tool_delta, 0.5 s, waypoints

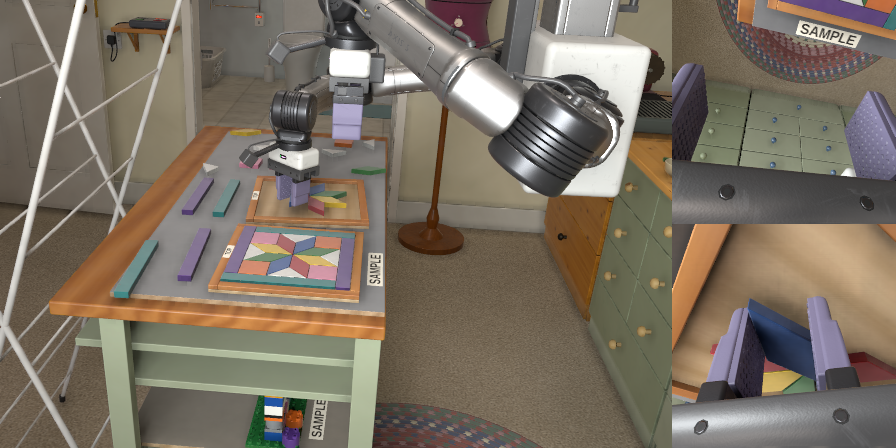R -64 513 1266, 0 100 0, -71 0 70, 32. L 27 263 943, 0 100 0, 2 0 100, 94. Base. Camera 1419, 2 41 91, 100 -5 0

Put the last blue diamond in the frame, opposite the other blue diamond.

R498498514500500500499 L500500500
